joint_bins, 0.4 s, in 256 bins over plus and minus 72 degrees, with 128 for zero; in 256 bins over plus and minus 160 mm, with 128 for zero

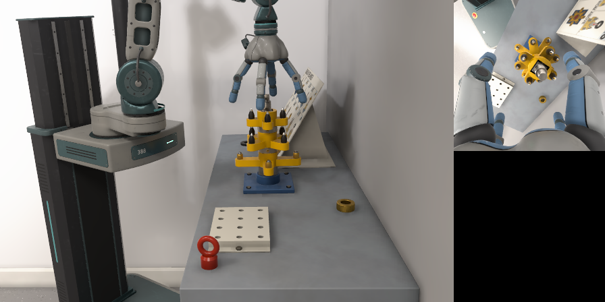R joints 13 -54 1 109 0 70 20, 463 178 262, 0 0 -100, 93 38 0, 160, tips 0 -93 158, 94 0 157, 0 92 158, -94 0 157. Torso joints 574. Base. Camera 1111 -841 482, -59 76 -29, 80 60 -4

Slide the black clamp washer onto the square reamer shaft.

122 123 122 133 128 128 141 227 128 139 128 118 128 128 128 119 128 139 128 129 128 128 128 128
